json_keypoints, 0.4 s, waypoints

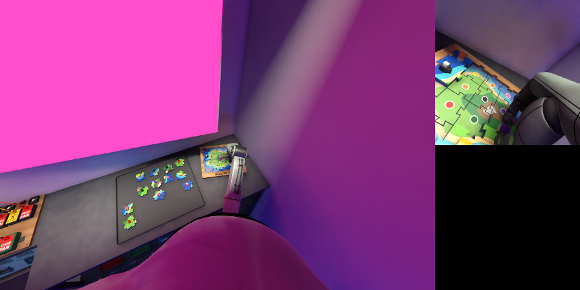R 697 18 43, 4 0 -100, 97 23 3, 11, tips 20 35 149, 21 77 150, 8 54 76, -14 51 69. Base. Head 9 50. Camera 107 12 868, 64 10 -76, 15 -99 0
{"arm": {"points": [692.3, 17.7, 163.4, 681.2, 14.0, 42.9, 711.9, 21.2, 44.0], "thumb": [19.6, 35.0, 148.7], "index": [20.9, 77.4, 150.4], "middle": [8.2, 53.7, 76.2], "ring": [-13.8, 50.6, 69.2]}, "base": [0.0, 0.0, 0.000], "head": [0.150, 0.868]}

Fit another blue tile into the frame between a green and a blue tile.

{"arm": {"points": [687.2, 24.5, 193.6, 672.8, 20.1, 73.0, 710.0, 28.8, 74.3], "thumb": [19.6, 29.9, 148.7], "index": [20.4, 82.9, 150.4], "middle": [8.2, 52.3, 87.3], "ring": [-13.8, 48.9, 79.5]}, "base": [-0.1, 0.0, 0.000]}
